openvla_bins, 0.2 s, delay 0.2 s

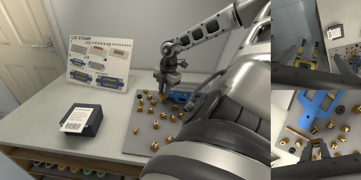R 130 18 562, -1 82 57, 61 46 -65, 21. L -271 -87 129, 0 82 58, 58 -47 67, 110. Base. Head -55 35. Camera 1279, 0 -82 -58

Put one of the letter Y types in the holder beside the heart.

154 110 153 129 154 148 29 128 128 128 128 128 128 255 128 128 128 128 128
